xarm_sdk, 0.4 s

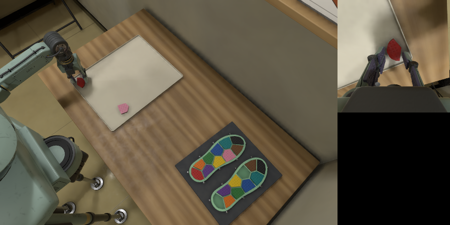R 453 373 33, 0 0 -100, -89 45 0, 45. Base. Camera 390 -355 962, 27 30 -91, 75 -66 0
arm.set_servo_cartesian([452.8, 373.5, 33.4, 179.8, -0.3, -116.7])
arm.set_gripper_position(318)
base.move(0.0, 0.0, 0.0)

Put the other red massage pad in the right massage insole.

arm.set_servo_cartesian([452.7, 373.4, 27.9, 179.9, -0.2, -116.7])
base.move(0.0, -0.2, 0.0)
